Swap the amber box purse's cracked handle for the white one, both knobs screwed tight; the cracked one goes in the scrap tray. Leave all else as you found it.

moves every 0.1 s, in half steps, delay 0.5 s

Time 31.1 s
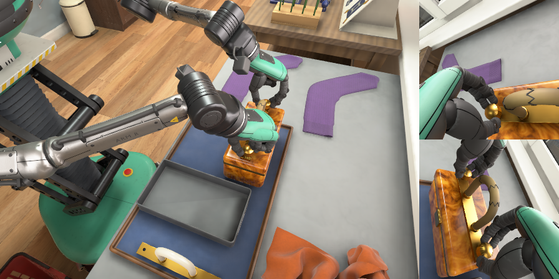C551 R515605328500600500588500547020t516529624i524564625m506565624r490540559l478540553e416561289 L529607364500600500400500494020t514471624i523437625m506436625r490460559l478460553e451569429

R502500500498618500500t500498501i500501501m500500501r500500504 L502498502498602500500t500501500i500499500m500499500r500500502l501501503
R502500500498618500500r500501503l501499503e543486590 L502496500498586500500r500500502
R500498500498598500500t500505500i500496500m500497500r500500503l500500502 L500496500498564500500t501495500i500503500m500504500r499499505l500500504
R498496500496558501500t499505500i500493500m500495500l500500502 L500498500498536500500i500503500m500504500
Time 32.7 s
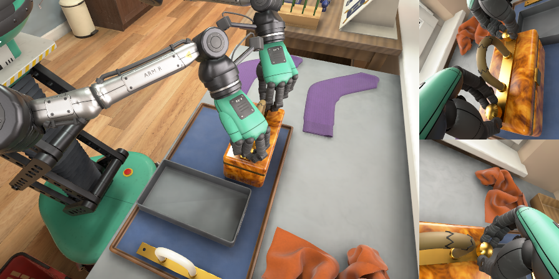C551 R515605328500600500573500432017t515532624i524563625m506564624r491540562l479539556e422561306 L530607364500600500467500594019t515470624i524437625m506436625r490460563l479461557e456561433

R500498500502408500500r499501498l500501498 L500498498500386500500t504480493m499511495r500499497l500499498
R500498500502424498500t501516495i499490497m500493498 L500498498500388500500t503483495m499509496
R500498500502450498500t500507498i500496499m500497499r500501500l501500500 L500498498502418500500t501493498i500503499m500504498r500500499
R500498500502476500500t500500499i500501500m500501500r501499501l500499501 Lt500501500i500500499m501500500r500501502l500501501
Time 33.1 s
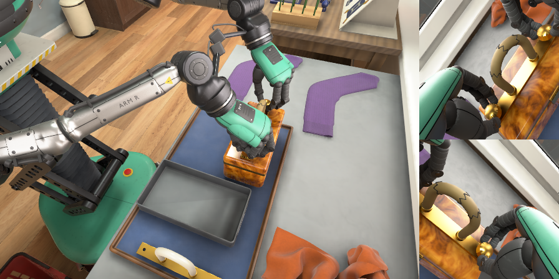C551 R515605328499600499600501504017t515532624i524563625m506564624r491540558l479540553e416562290 L529607364500600500416500554017t514469624i524438625m507437625r490460560l479460554e452566439

R500498502500514500500t500499500i499502500m500502500 L498498500502524500500t500502500i500499500m501499500
R500500502500546500500t500499500i499502500m500502500 L498498500502578500500t501502500i500498500m501499500r500500501
R498500502500574500500t500499500i500503500m500503500 L498500502500608500500t501502500i500497500m500498500e503486566
R498500502500592500500t501497500i500505500m500505500 L500500502500616500500t500504500i500495500m500496500
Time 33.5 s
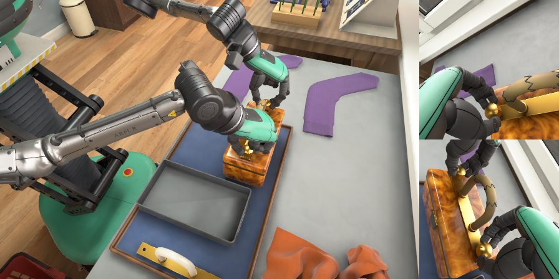C551 R515605328500600500588500548018t515531624i524563625m506564625r490541557l479540552e416560288 L530607364500600499400500492018t514470624i524437625m506436625r490459558l478460553e451569430

R500500502500606500500t501494500i500506500m500505500r499500503l500500502 L500498502500614500500t500505500i500495500m500494499r500500502l501500502
R500500502500614500500t500498500i500501500m500500501e528504558 L500498502498610500500t501501500i500499501m500498500
R502498500498618500500l500500504 L502498502498596500500t501500500
R502496500498618500500t500500501i500499500m500500501r500501506l501499505 L502498500498580500500t501499500i500500501m500500501r500500505l500500504
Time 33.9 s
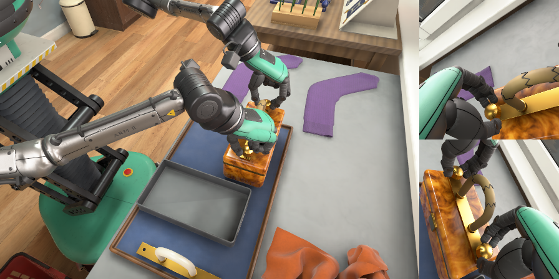C551 R515605328500600500599500516023t515528624i523566625m506567625r491540558l478540553e415561288 L529607364500600501409499542024t514472624i524434625m507433625r490460560l478461554e451568436

R500498500498588500500t500504501i500495500m500496500 L500498498498554500500t500495500i500505500m500505500
R498498498496546499500t500504500m500494500 L498498498498528500500i500506500l500500503
Rt500506500i500495500 L498498500m500506499
R498498498498500500500t500504499i500499500m500498499 L500498500500500500500t500498499i500502499m500501499
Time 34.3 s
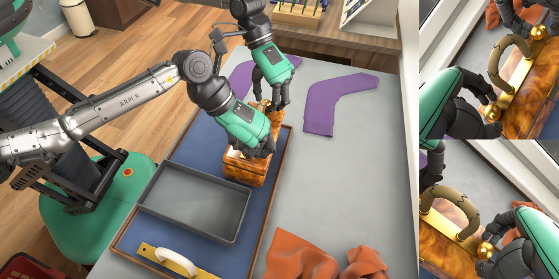C551 R515605328499600501582501443028t515525624i523569625m506568626r490540561l478539556e419562298 L529607364500600501459499591029t515475624i524432626m507430625r490460562l479461556e454562437

R498498500500496500500t501510497i499496498m500496497r500500497l500501498 L500498500500494500500t501491498i499504499m499503499r500500498l500500499
R500500500500494500500t501516495i499493497m499493496l500500497 L500498500500492500500t502484496i499506498m499505498r500500497l501500497
R500500500500466500500i499492497r500500497l501500497 L498498500500478500500t502483495i499507498m500506498r500500497
R500498500500428500500t500512496i499493498r500500497l501500497e475510431 L500498500500460500500t502482495i499509497m500508497r500500497l501499497
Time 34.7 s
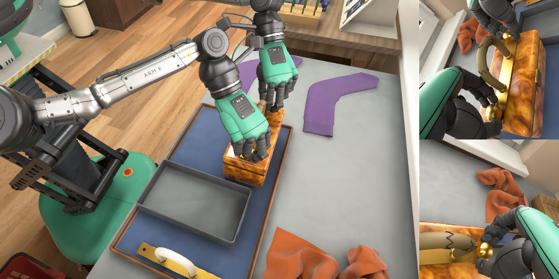C551 R515605328500600500562500421021t515529625i524565626m506565626r490540566l479539560e423560309 L529607364500600500476500597021t515472624i524437626m507436625r490460566l479461559e456560433

R498498500500398500500t501514496m500492498r500500497 L500498498500432500500i498510497r500500497
R498498498500386500500t501516495i499492498m500492497r500500497l500500498 L498498498500410500500m499509497r500500497l500500498
R498498500502386500500t501518494i499490498m500491497r500500497l500500498 L498498500500396500500t502481494i498510497r500500497l500500498
R500498500502392500500i499490497l500500498 L498500500500390500500m500509497l500500498
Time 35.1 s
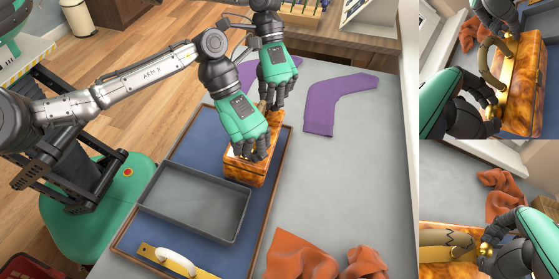C551 R515605328500600500573500432018t515531624i523564625m505564625r490540563l479539556e422561306 L529607364500600500466500594017t515470624i524438625m506436624r490460563l479461557e456560434

R500498500502406498500t501519494i499489497m500490496r500501497l500501498 L500500500500386500500t503482494r500499497l500499498
R500498498502420498500t501518494i498490497 L500500500500384500500t502485495i499508497m500507497
R500498498502444500500t501509498i499496499m500496499r499500500 L500498500500410498500t501493498i499504499m500504499r500500499
R500498500502470500500t500500499i500501500m500501500r500499501l500499501 L498498500502450500500t500501500i499500500m499500500r500501502l500501501
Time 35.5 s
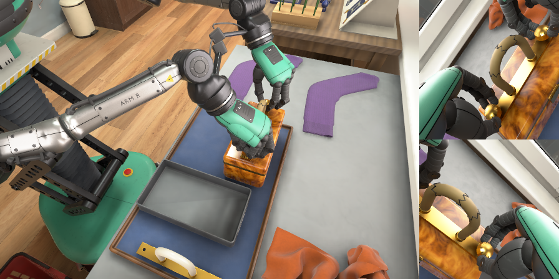C551 R515605328499600499600501501017t515532624i524564625m505564625r491540559l479539554e416562291 L529607364499600500418499557017t514470624i524439625m506437625r490460559l479460554e452565440

R500498500502506500500t500499500i500501500 L498500500502512500500i500499500m500499500
R500498502500540500500t499499500i500502500m500502500r500500501 L500500500502570502500t500501500i500498500m500498500r500500501
R498498502500570500500t500499500i500502500m500502500e495506497 L498500502502604500500t500501500i500497500m500498500e503486566
R498500502500588500500t500497500i500503500m500504500 L500498502500614500500t500503500i500496500m500497500
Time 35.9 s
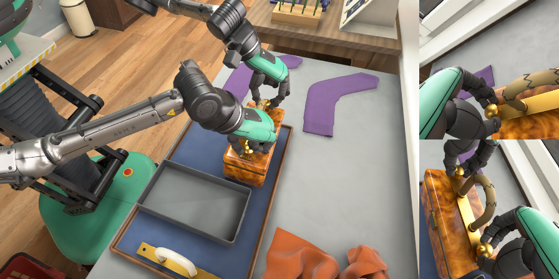C551 R515605328500600500588500548018t516531624i524564625m505564625r490540558l479540552e416560288 L530607364500600499400500493018t514471624i524439625m506436625r490460557l479459552e451568431

R500500502500602500500t500494500i500505500m500505500r500500502l500500503 L500498502500614500500t501507500i500492500m500495500r500500502l500500502
R502500502500612500500 L502498502500612500500t501505500r500501503l500500503
R502500502498618500500t500499500i499500500m501499500r500501504l501499503 L502498502498602500500t501500500i500499500m501500500r499499504l500500503
R500500500498618500500i500498500m501498500r500501504l501500502e545486592 L500498500496586501500r500499504l500500503
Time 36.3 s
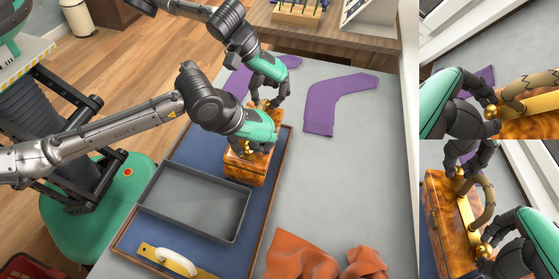C551 R515605328500600500598500519023t515529624i524566625m505567625r490540559l479539553e415561288 L529607364500600501408499539023t514472624i524436625m506434625r491460559l478460553e452567436

R498498502498594500500t500505500i500495500m501495500r500500505l500500504 L498498498496560501500t500494500i500505500m500505500r500499504l501501504
R498498500498552500500i500495500m500495500 L498498498498532500500t500495500i500505500m500505500r500500503
R498498498498518502500t500504500i500495500m500495500 L500496500t500496500i500505500m500505500
R498500498498502502500t500503500 L500498498500500500500t500498500i500501500m500500499
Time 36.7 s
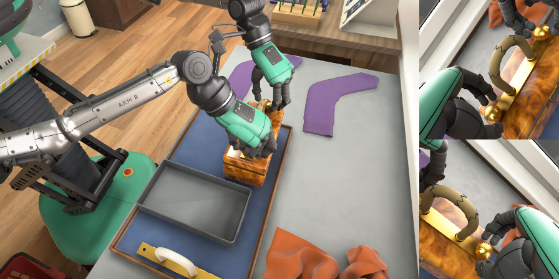C551 R516605328500600501584501445030t515524624i523570625m506569625r490540562l479538556e419563297 L530607364500600501457499590031t515476624i524430625m506431625r490460563l478460556e455562438

R498500500498496500500t500504499i500498499m500498499r500500499l500501499 L500498500500496500500t500492498i500502499m500502499r500500498l500499498
R498500500500494500500t501512497i499495498m500495498r500500497l501501498 L500500500500494500500t501485496i499505498m499504498r500500497l500500497
R500500500500472500500t502519494i498491497m499491496l501500497 L500498500500482500500t501484495i499506498m499505498r500500497l501500497
R500498500500436500500i498490497r500500497l501500497 L500498498500462500500m500506498r500500497l501500497
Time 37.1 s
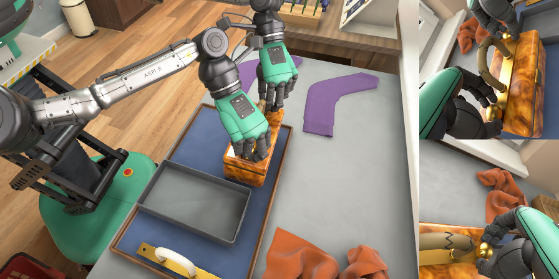C551 R516605328500600501561500421021t515528624i524565625m506565625r490540566l478539560e424560308 L529607364500600500476500597022t515473625i524436625m507436625r490460566l479461560e457559433

R498498500500404500500t501515496r500500497 L498498498500438500500t502484495i499507498m500508497r500500497
R498498500502386500500t500512497i500492498m500493498l501500498e462504413 L498498498500414500500t502484495m500509497r500500497l500500498
R498498500502384500500t500514496i499491498r500500497l500500498 L498498500500398500500t503481494i499508498m500510497r500500497l500500498
R498498500502390500500t500516495i499490498m500492497l500500498 L500498500500390498500l500500498
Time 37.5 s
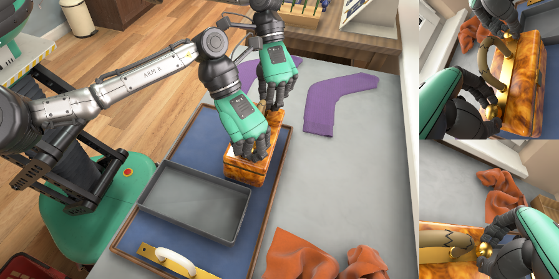C551 R515605328500600500567500426017t516531624i523564625m506563625r490540564l479539558e423561306 L530607364500600500471500596018t515470624i523438625m506436624r490460563l479461557e456560434

R500498500502402498500t500518494i498489497m500490496r499500497l500500498 L500498500500386498500t504480494i499508498r500499497l500499498
R500500498502418498500i499490497m500491496l500501498 L500498498500386500500m499510496l500499498
R500500500502440498500t500510497i499495498m500495498r500500499l500500499 L500498498500404500500t502489497i499505499m499506498r500500499l500500499
R500500500502466500500t500501500i500499500m500499500r501500501l500500501 L498498500502442500500t500499500i500501500m500501500r500501501l500501501
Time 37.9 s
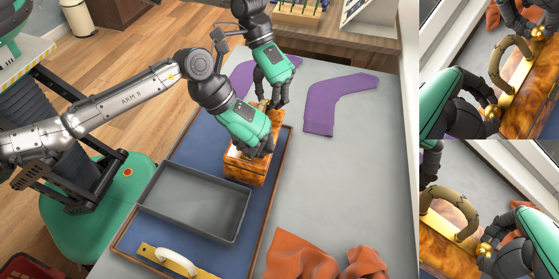C551 R515605328499600499599501488017t516531624i524563625m506563625r491540561l479539555e416562291 L529607364499600500426499567017t514470624i523439625m506437624r490460560l479461554e453564441

R500498500500498500500t500499500i500501500m500501500 L498500500502496500500t500501500i500499500m501499500
R500500500500534500500t500499500i500502500m500502500 L498500500502558502500t500502500i500498500m501499500r500500501
R498500502500564500500t500499500i500503500m500503500 L498500500502600502500t500502499i500498499m500498499e502486562
R498500502500586502500t500498500i500503500m500503500 L501500504502614500500t500502500i500497500m500498500
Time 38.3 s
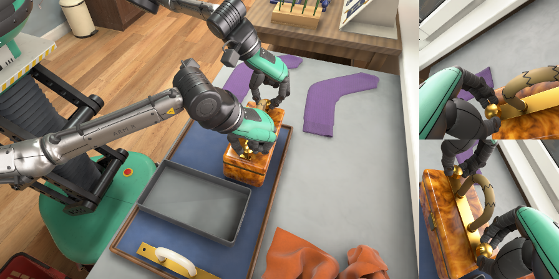C551 R515605328500600500588500547017t516531624i524563625m505562625r490540558l479540553e416560287 L530607364500600499400500495017t514470624i524438625m506436625r491460557l479460552e452567432

R500498502500600500500t500494500i500506500m500507500r499500502l500500502 L500498502500614500500t501505500i500494500m500494500r500500502l501500502
R502500500500610500500l501499503e524504549 L502498502498612500500i500494500m500495500r500500504l500500503
R502500500500616500500t499499500i500501500m501501500 L502496502498604500500t501501500i500498500m499500500r500501503
R502498500498618500500i500498500r500500502l500499502 L502498500498588498500r500500502l500500502
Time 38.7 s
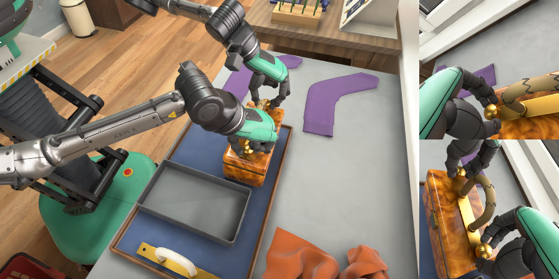C551 R515605328500600500598500522022t516528624i524566625m505566625r491540559l479540554e415561287 L529607364499600501406499535022t514472624i524436625m507434625r491460559l478461553e452566436

R498498502498602500500t499506500i500495500m501496500r500500505l500500503 L500498500498566500500t501495500i500503500m500504500r499499504l501500504
R498496502496562501500t500506500i500495500m500495500 L498498500498538500500i500504500m500504500
R498498498496526501500t500505500i500495500m500495500 L498498500498516500500t500501500m500504500l500500502
R498498498t500501500i500499500m500499500 L498500498500504500500i500504500m500504500r500500501
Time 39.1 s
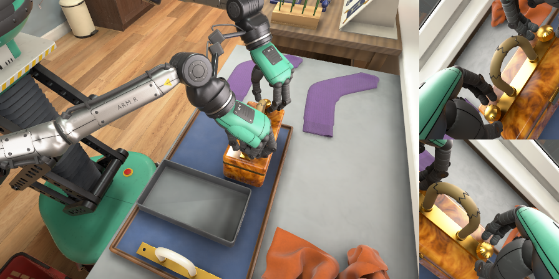C551 R515605328500600502586501449031t515524624i524570625m506570625r490540562l479539556e418562296 L529607364500600501454499589030t515476624i524431625m506430625r491461562l478461556e455561439

Rt501506498i499497499m500498499r500501499 Lt500498500i500499500m500500499
R500498500500500500500t501514495i499494498m500495497r500500497l500500498 Lt501490498i499502499m500502499r500500499l500500499
Rt502520493i499490497m499491496l501500497 Lt501482496i499505499m500505498r500500497l501500497
Rr500500497 Lt502479493i499508497m500508497
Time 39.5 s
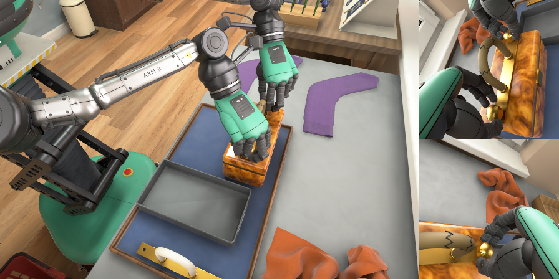C551 R515605329500600500561500421021t515529625i524565626m506565626r490540566l479539559e424560308 L529607364500600500477500597024t515474624i524435625m506435625r490460566l479461560e457559434

R500498500t501518494i498489497m500491497r500500497l501501497 Lt502481494i499507498r500500497l501499497
R500498500500482500500m500491497r500500497 L500498498500490500500t502481494i499507498m499509497r500500497l501499497
R500498500500440500500r500500497l500500498e478510439 L500498498500464500500
R498498500500402500500t501514496i499492498m500493498r500500497l500500498 L500498500500436500500r500500497l500500498
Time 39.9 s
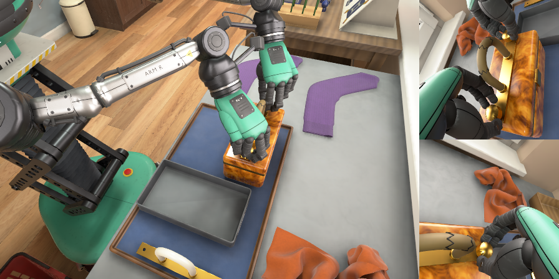C551 R515605328500600500561500421017t515532623i524564625m506564624r490540563l479539557e424560309 L529607364500600500476500597018t515470624i523437625m506437624r490460564l479461558e457559434

R498498500502384500500m500494498l500500498 L498498500500412500500l500500498
R498498500502382500500t502516495i499491497m500493497r500501498l500501498 L498500498500398500500i499507498r500499497l500500498e479530520
R498498500502386500500t502518494i499490497m500491497 L500500498500388500500e480538489
R498498500500396500500t502519494r499501499l500501499 L500500500498382500500r500499498l500499499
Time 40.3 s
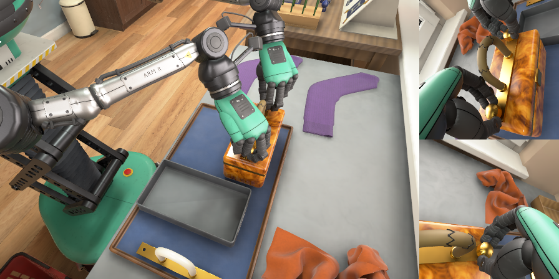C551 R516605328500600499579500438017t515532624i523563625m506564625r490540560l479540554e422561304 L529607364500600500462500593017t515470624i523438624m506437624r490460561l479460554e456560435

R500498500502414500500r499501499l500501499 L500500500500382500500
R502498500502436500500t501512497i499494498m500495498r500501499 L500498500500400500500t501489497i499504499m500506498
R500498500502462500500t500502500i500499500m500499500r501500500l500499500 L500498500502438500500t500498500i500501500m500501500r500500501l500501500
R500498500500494500500t500499500i500501500m500501500l500499501 L498500500502490500500t500501500i500499500m500499500
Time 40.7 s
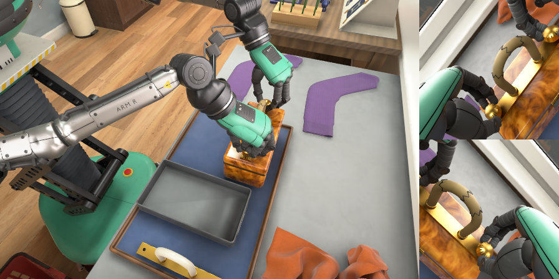C551 R515605328499600499600501503017t514532624i524563625m506564625r491541558l479540552e415561289 L529607364499600500416499555017t515469624i523438624m506437624r490459558l479460552e452565440

R500498502500530500500i500502500m500502500r500499501 L498500500502552500500t500501500i500499500m500499500
R498500502500562500500t500499500i500502500m500503500 L498500502502596500500t500502500i500498500m500498500
R498500502500584500500t500499500i500503500m500503500e497508505 L500498502502614500500t500503500i500497500m500498500
R500500502500598500500t500494500i500506500m500505500r500500502l501500502 L500498502500616500500t500506500i500494500m500495500r500500502l501500502
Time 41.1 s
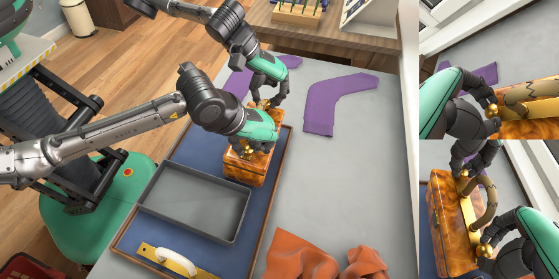C551 R515605328500600500587500549019t515530625i524563625m507564625r491541557l478541551e416559288 L530607364500600499400500491019t515471624i524437625m506436625r490459557l478460552e452568429

R502500500500610500500t501494500l500500503 L500498500498612500500l500499504
R500500500500616500500t501498500i499501500m499500500r499501504l500499503 L500498502498604500500t500501500i500499500m501499500r499499504l500501504
R500500500498618500500m500499500r499500504e541490589 L500498500498590500500r500500504l500500502
R500498500496604501500t500506500i500496500m500497500r500500506l501499505 L500498500498570500500t500496500i500502500m500503500r500501506l501501504
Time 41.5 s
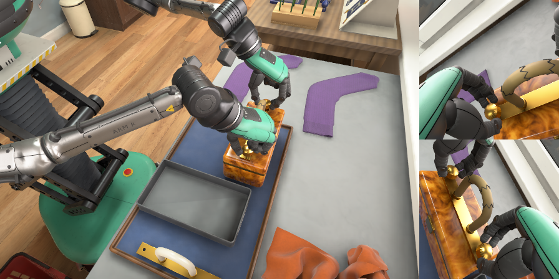C551 R515605328499600500599501516023t514528624i524566625m507567625r491540558l478540552e415561288 L529607364500600501409499542023t515472624i524435625m506434625r490459558l478460552e451567438

R500496500496568499500t500506500i500495500m500495500 L500498498498542500500t500495500i500503500m500504500r500501504
Rt500505500i500495500 Li500503500m500505500
R498498498498506500500t500501500i500498500m500498500 Lt500496500i500503500m500505500
R498500498498496502500t500507498i499498499m500498499r500500499l500500499 L500498500500496500500t500501500i500503500m500503500
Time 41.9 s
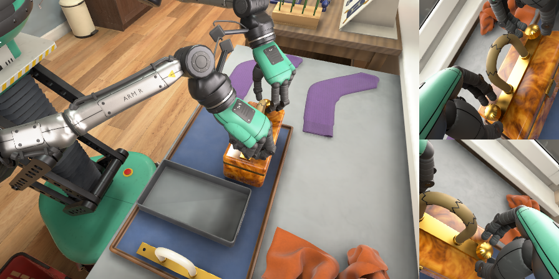C551 R515605328500600502582501443030t515524624i524569625m506569625r490541562l478539556e420561299 L529607364500600501459499591030t515476624i524431625m506431625r490459562l478461556e455562437

R498500500500494500500t501515495i499494498m500495497r500500497l500500497 L500498500500494500500t500497499i500499500m500500499
R500500500500482500500t501518494i499492497m500492496l501500497 L500498500500486500500t501488497i499503499m500503498r500500498l500500499
R500498498500448500500m500493497r500500497 L500498500500468500500t502480494i499506498m500507497r500500497l500500497
R500498498500412500500t501517494i499491497m500492497r500500497l501501497 L500498500500446500500t502480494i499508498m499509497l501500497
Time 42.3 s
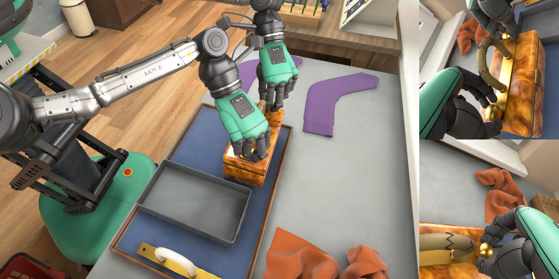C551 R515605329500600500562500421021t515529625i524565626m506565625r490541566l479539560e424559308 L529607364500600500476500597022t515473624i524435625m506436625r490460566l479461559e456559433

R498498498500390500500t501518494m500491497e461506411 L498498498500422500500t502481494i499507498m499511496r500500497
R498498500500386500500i498490498r500500497l500500498 L498498498500402500500i499508498r500500497l501499498
R498498500502390500500r499500497l500500498 L498498498500390500500m500511496l501499498
R500498500502398500500l500500498 L500500500500386500500r500500497l500500498
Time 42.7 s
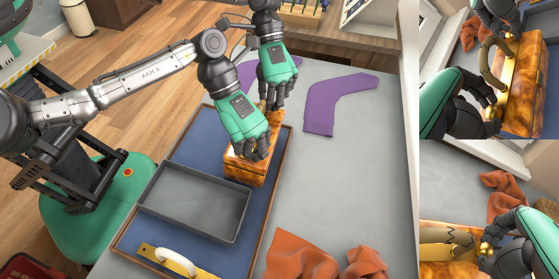C551 R516605328500600500579500438017t516532624i524564625m506565624r490541563l479539557e422560304 L530607364500600500461500592018t515469624i523437624m507436625r490460564l479461557e455561435

R500498500502412498500r500501497l500501498 L500500500500386500500t503481494l500500498
R500498500502430498500t501513496i499494498m499493498r500501499 L500498500500396498500t502486496i499505498m500508497
R500498500502458500500t500504499i500498499m500498499r500500501l500500501 L500498500502430498500t501496499i500501499m500502499r500500501l500500501
R500498500502486500500t500499500i500501500m500501500 L498498500502478500500t500501500i500499500m500499500
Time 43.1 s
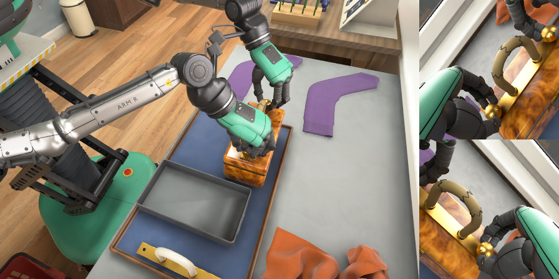C551 R515605328499600499600501509017t516532624i524563625m507565625r490540559l479540553e416561289 L529607364499600500413499548017t514469624i523438624m506437625r490460561l479460555e452565440

R500498502502524500500i500501500m501502500 L498500500502542502500t500501500i500499500m500499500e505492532
R498498502500556500500t500499500i500502500m500503500 L500500500502590502500t500502500i500498500m500499500
R498500502500580500500t500499500i500503500m500503500 L498500502500612500500t500502500i500498500m500498500
R500500502500596500500t500494500i500506500m500505500r500500501l500500501e507506519 L500498502500616500500t500505500i500494501m500494500r500500501l501500501
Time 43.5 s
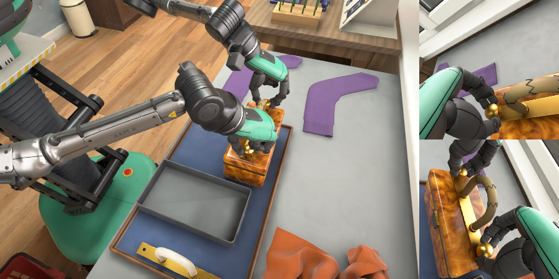C551 R515605328500600499588500547018t516531624i524564625m506564625r490541558l479540552e416559288 L530607364501600499400501494018t514470624i523438624m506437625r490460559l479460553e451568430

R500500502500608500500r500500504l500500502 L500498502500612500500t500505500r500500502l500500502
R502498500500616500500t499498500i500501500m500499500 L502498500498608500500t501501500i500499500m500499500r500499503l500500504
R500500500498618500500r500500504l500500502 L500498500496592501500i500501500r500499503
R500498500498610500500t500503500i500498500m500498500r500500504l501499505 L500498500498574500500t501497500i500502500m500503500r500500503l500500503
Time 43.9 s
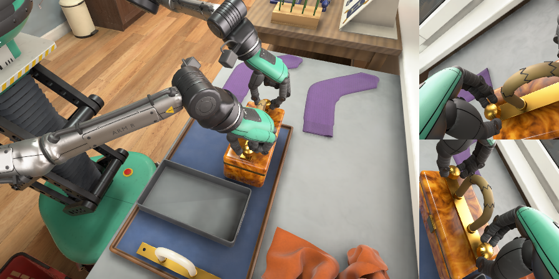C551 R515605328500600500598500519023t516529624i524566625m506568625r490541559l478540553e415560287 L529607364500600501408499539023t514472624i524435624m506434625r490460561l479460554e452566438

R498498502498574500500t500505500i500495500m500496500 L498498500498546500500t500495500i500504500m500505500
R498500500498534500500 L498498500500522500500i500504500m500505500
Rt500504500i500495500m500496500 L500498500500504500500t500501500i500504500m500505500
R500498500498498500500t500501500i500499500m499500500 L500498498500498500500t500498500i500499500m500500499
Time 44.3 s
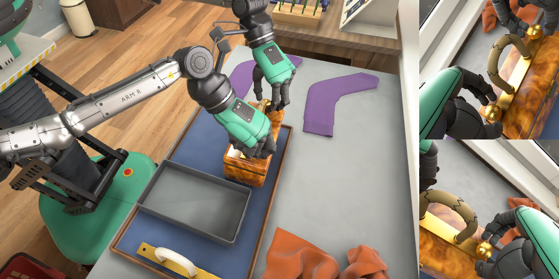C551 R515605328500600501578501438029t515525624i524569625m507569625r490540564l478540556e420561298 L529607364500600500462500592028t515475624i524432625m506431625r490459564l478461558e455561437

R500498500498494502500t501507498i499496499m500497499r500500498l500500498 L500500498500494500500t501490497i500502499m500503498r500500498l501500498
R498498500500486500500t501513496i499494498m500495498r500500497l500500497e497498482 L500500500500490500500t501485496i499504499m500504498r500500497
R500498500500454500500t501509497i499495498m500496498r500500497l501500497 L500500498500472500500t501492498i500502499m500502499l501500497
R500498500500418500500t501510497i499494498m500495498r500500497l501501497 L498498498500452500500t501492498i500502499m500503499r500500497
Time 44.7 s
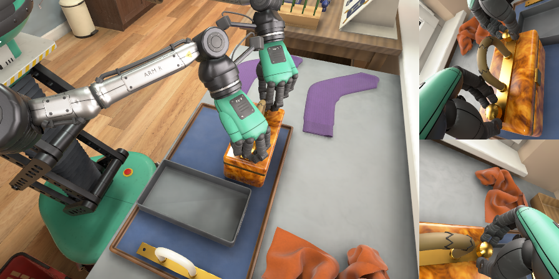C551 R515605328500600500561500421020t515530624i524565626m507565625r490540566l479539560e424559308 L529607364500600500476500597022t515473624i524436625m506437625r490460566l478461560e457559434

R498498500500394500500t501511497r500500497 L498498498500426500500t502489497i500503499m500504498r500500497l501500498
R498498500502386500500i499493498m500494498r500500497l500500498e465500419 L498498498500406500500t502487496i499504499m499506498l500500498
R498498500502388500500t501514496i499492498m500493498r500500497l500500498 L498498498498392500500t502485496i499505499m499507498r500500497l500500498
R498498500502394500500t501517494i499490497m499492497l500500498 L498498500498386500500t503483494i499506498m499508497l500500498
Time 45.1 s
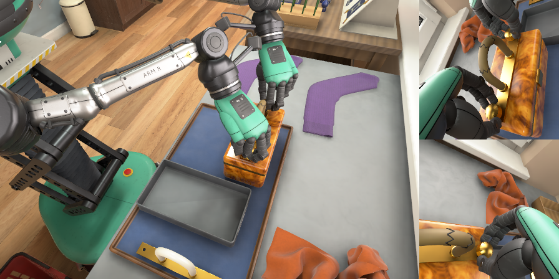C551 R516605328500600499576500436018t516532624i524564625m506564624r490540563l479539557e422560304 L530607364500600500463500593019t515471624i523437624m506437624r490460563l479461557e456560435

R500498500502410500500t501518494m499492497r500501497l500501498 L500498500500384498500t503483495i499507498r499499497l500499498
R500498500502426498500t501514496i499492498m500493498 L500500498500390498500t502486496
R500498500502452498500t500506498i499497499m501498499r499500500l501500500 L500498498500422498500t500495499i500503500m500503500r500500501l501500500
Rt500499500i500501500m501501500r500499502l500499501 L500498500502466500500t500501500i500499500m500499500l500501501
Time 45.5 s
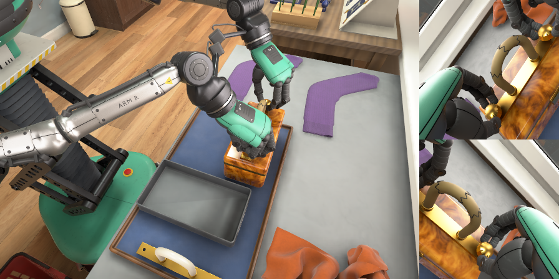C551 R515605328499600499600501497017t516532624i524564625m506564624r490540560l479540554e416560289 L529607364499600500420499560017t515469623i523437624m506436624r491460560l479461555e453564440

R500498502500518500500t500499500i500502500m500502500 L500500500502530502500t500501500i500498500m500499500
R500498502500550502500t500499500i500502500m500502500 L498500500502582502500t501501500i500497500m500498500e501490557
R498500502500578502500t500499500i500503500m500503500 L498500502502610500500t500502500i500497500m500498500
R498500502500594500500t501495500i500505500m500505500r500500501l500500501 L500498502500616500500t500504500i500496500m500496500
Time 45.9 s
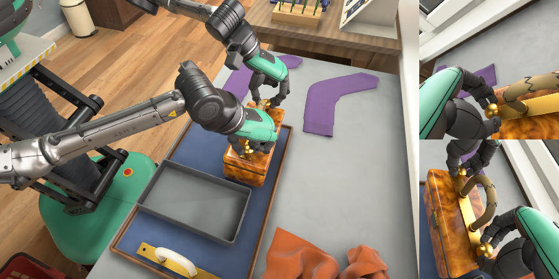C551 R515605328500600500587500549018t515531624i524563625m506564625r490541558l479540553e416558287 L529607364500600499400500492018t514470624i524437625m505436625r490460558l479460553e452567431

R500500502498606500500t500494500r500500503l500500503 L502498502498614500500
R502500500498614500500t500498500i500501500m500500501r500501503l500500503e530502560 L502496502498608500500t500501500i500500501m501500500r500500502l501500502
R502500500498618500500r500501503l501500504 L500498502498594498500i500500501m501501500r500500504
R500498500498614498500m500499500r500500504l501500504 L500496500498578498500t501499501m501500501r500500506l500500505
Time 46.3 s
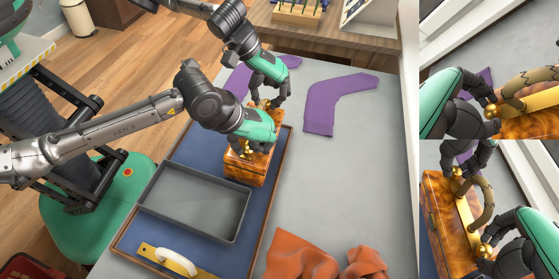C551 R515605328499600500598501522023t515529624i524566625m506566625r490540559l479539553e415559287 L529607364499600501406499535022t515471624i524434625m505434625r490460559l478461554e452565438

R498498500498582498500t500504501i500496501m500495500 L500498500498552500500t501496501i500505500m500504501
R498496498498542500500t500504500i500496500m500495500l500500501 L500498500498526500500l500500503
R497498496498514500500t500504500i500495500m500495500 L498498498500508500500t500499500m500505500
Rt500503499i499498499m500499499 L500500498500502500500t500495498i500501499m500501498
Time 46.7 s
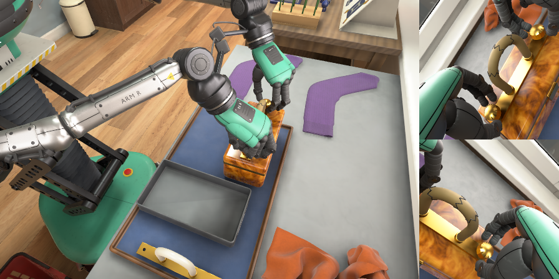C551 R516605328499600501586501449029t515525624i524569625m506569625r491541563l479539557e420560297 L529607364500600501454499589027t514474624i524432625m506432625r491460561l479461555e455561438

Rt500510497i499496499m500496498r499500498l500500498 L500500498t501488496i499503498m500503497r500500498l500500498
Rt501516495i499493498m500493497r500500497l500500497 Lt501484495i499505498m500504497r500500497l501500497
Rt501516495i499492498m499492497r500500497l501500497 Lt501486496m500505498
Rt501517495i499491497m499491497r500500497l501501497 Lt501486496i499506498m500506498r500500497l501499497
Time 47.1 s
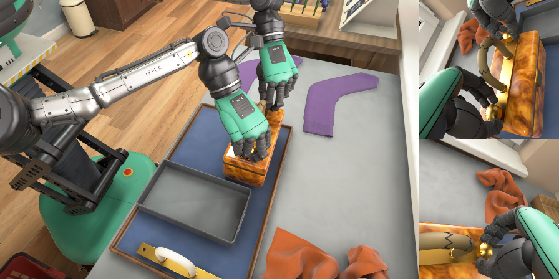C551 R515605328500600501561500421021t515528624i524565625m506564626r491540566l479539560e424559307 L529607364500600500476500597021t515472625i524437626m506436626r490460566l479461559e457559434

R500498500500468500500i498490497r500500497 L500498498500480500500t501488497i499505499r500500497
R500500500500424500500t501518494r500500497l500500498e472508428 L500498500500454500500l500500498
R498500500500390500500t502519494i499490497m500491496r500500497l500500498 L498498500500424500500t502486496r499500497l500500498
R498498500500382500500i499490497l500500498 L498498500500406500500t502487496l500500498
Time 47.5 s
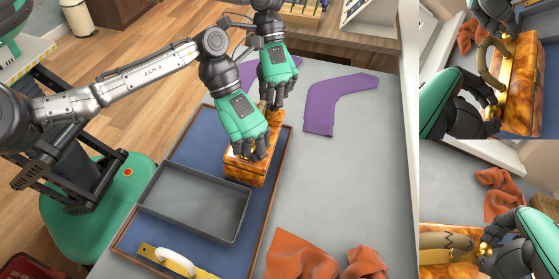C551 R515605328500600500561500421018t515531624i524564625m506564625r490540563l479539557e424559307 L529607364500600500476500597018t515470624i523438624m506436624r491460563l479461557e457559434

R498500500500384500500r500501498l500501498 L498498500500394500500t502485496i499506498m499507498r500499497l500499498e479534509
R500500500502388500500l500501498 L500498500500386500500t502483495i499507498m499508497r500499498l500499498
R500498498502402500500 L500498500500382500500t502482494i499508497m499509496
R500498498502420500500t502517495i499491498m500492497r499501499 L500498500500384500500t502484495i499507498m500508497r500499499
